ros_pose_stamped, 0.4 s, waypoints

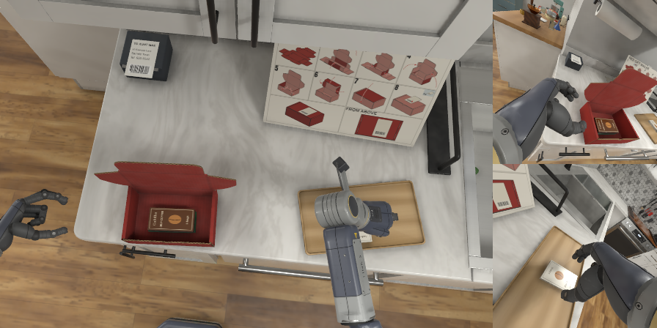R 589 -464 1000, 1 0 -100, 16 -99 0, 72, tips 15 3 125, 24 90 126, 7 90 125, -10 40 66, -22 39 59. L 501 228 1080, 21 -86 -47, -96 -26 4, 52, tips 15 -13 124, 24 -80 125, 7 -81 125, -10 -40 66, -22 -39 59. Base. Camera 381 -195 1990, 30 3 -95, 11 -99 1
right_pose: {position: {x: 0.5887, y: -0.4644, z: 0.9997}, orientation: {x: 0.997, y: 0.079, z: 0.003, w: 0.001}}
right_gripper: {position: 0.0717}
right_thumb: {thumb_x: 0.0154, thumb_y: 0.0031, thumb_z: 0.1245}
right_index: {index_x: 0.0237, index_y: 0.0898, index_z: 0.1258}
right_middle: {middle_x: 0.0067, middle_y: 0.0899, middle_z: 0.1253}
right_ring: {ring_x: -0.0098, ring_y: 0.0401, ring_z: 0.0659}
right_little: {little_x: -0.0215, little_y: 0.0392, little_z: 0.0593}
left_pose: {position: {x: 0.5011, y: 0.2277, z: 1.0797}, orientation: {x: 0.688, y: -0.511, z: 0.398, w: 0.328}}
left_gripper: {position: 0.0522}
left_thumb: {thumb_x: 0.0150, thumb_y: -0.0134, thumb_z: 0.1244}
left_index: {index_x: 0.0238, index_y: -0.0804, index_z: 0.1253}
left_middle: {middle_x: 0.0068, middle_y: -0.0807, middle_z: 0.1253}
left_ring: {ring_x: -0.0100, ring_y: -0.0403, ring_z: 0.0657}
left_little: {little_x: -0.0218, little_y: -0.0386, little_z: 0.0594}
base: {forward: 0.0000, left: 0.0000, turn_left: 0.000}

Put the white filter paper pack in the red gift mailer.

right_pose: {position: {x: 0.5890, y: -0.4679, z: 0.9341}, orientation: {x: 0.997, y: 0.078, z: 0.000, w: 0.000}}
right_gripper: {position: 0.0718}
right_thumb: {thumb_x: 0.0155, thumb_y: 0.0027, thumb_z: 0.1245}
right_index: {index_x: 0.0236, index_y: 0.0900, index_z: 0.1258}
right_middle: {middle_x: 0.0066, middle_y: 0.0900, middle_z: 0.1253}
right_ring: {ring_x: -0.0098, ring_y: 0.0401, ring_z: 0.0661}
right_little: {little_x: -0.0209, little_y: 0.0390, little_z: 0.0585}
left_pose: {position: {x: 0.5010, y: 0.2277, z: 1.0797}, orientation: {x: 0.687, y: -0.511, z: 0.399, w: 0.328}}
left_gripper: {position: 0.0520}
left_thumb: {thumb_x: 0.0150, thumb_y: -0.0140, thumb_z: 0.1243}
left_index: {index_x: 0.0239, index_y: -0.0811, index_z: 0.1255}
left_middle: {middle_x: 0.0067, middle_y: -0.0808, middle_z: 0.1252}
left_ring: {ring_x: -0.0100, ring_y: -0.0403, ring_z: 0.0658}
left_little: {little_x: -0.0216, little_y: -0.0386, little_z: 0.0595}
base: {forward: 0.0000, left: -0.0001, turn_left: -0.001}
